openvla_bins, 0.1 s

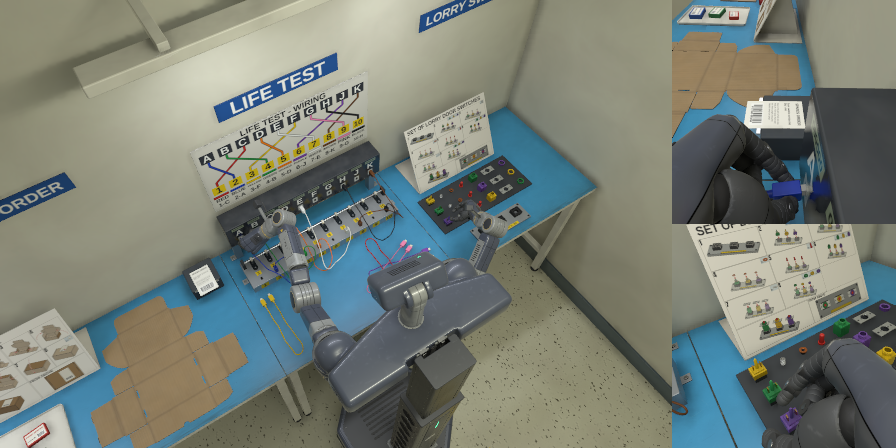R 458 -37 1999, -58 25 78, 32 -80 50, 12, tips 15 28 124, 15 66 125, 7 43 74, -10 40 66, -21 39 60. L -353 63 1979, -39 8 92, 68 -65 35, 0, tips 12 -38 123, 16 -59 126, 7 -45 63, -10 -43 56, -22 -42 51. Base. Camera 1855, -5 -54 -84

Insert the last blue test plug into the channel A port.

128 128 128 128 128 128 29 128 128 128 128 128 128 128 128 128 128 128 128 128 128 128 128 126 129 129 127 125 0 125 128 128 128 128 128 128 128 128 128 128 128 128 128 128 128 128 128
